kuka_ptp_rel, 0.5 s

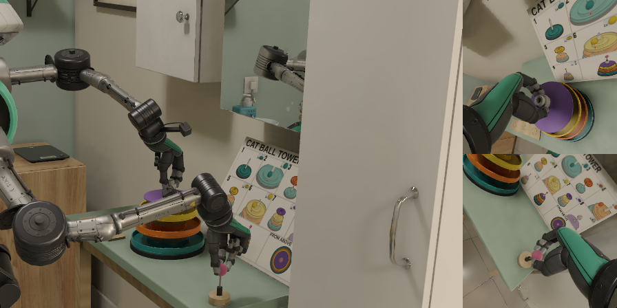R joints 32 47 -11 86 71 -74 -39, 547 -347 85, -1 0 -100, 74 67 0, 18, tips 15 29 124, 23 62 125, 6 62 125, -10 42 56, -22 41 51. L joints 105 11 -105 87 66 -96 119, 540 7 170, 0 0 -100, -73 -68 0, 27, tips 15 -25 124, 23 -67 125, 6 -67 125, -10 -40 62, -21 -40 56. Torso joints 241. Base. Camera -13 -1717 696, 37 90 -24, 93 -37 5

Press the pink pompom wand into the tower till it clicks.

R: PTP_REL {A1 -0.11, A2 0.06, A3 0.10, A4 0.04, A5 0.09, A6 0.02, A7 -0.06}
R: GRIP(3.2)
R: SET_thumb({thumb_x -1.6, thumb_y 0.1, thumb_z 0.4})
R: SET_ring({ring_x 0.1, ring_y 1.7, ring_z -1.1})
L: PTP_REL {A1 2.90, A2 18.54, A3 -3.48, A4 12.48, A5 1.54, A6 40.43, A7 -58.18}
L: GRIP(11.8)
L: SET_ring({ring_x 0.2, ring_y -1.2, ring_z -4.1})
L: SET_little({little_x -1.1, little_y -0.9, little_z -2.6})
